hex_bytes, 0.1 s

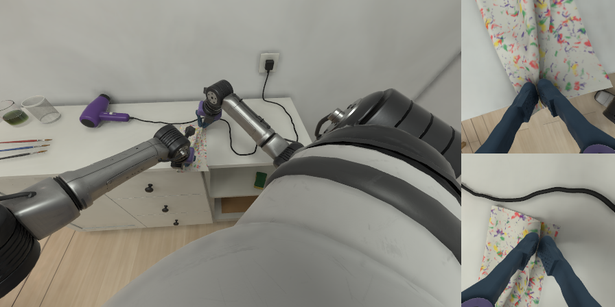R -119 501 565, -40 87 28, 92 40 7, 1. L -169 517 375, -10 92 38, 99 14 -6, 2. Camera 1339, 0 78 63, 100 0 0

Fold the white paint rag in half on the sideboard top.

800800800800800800FF5800800800800800800F1B
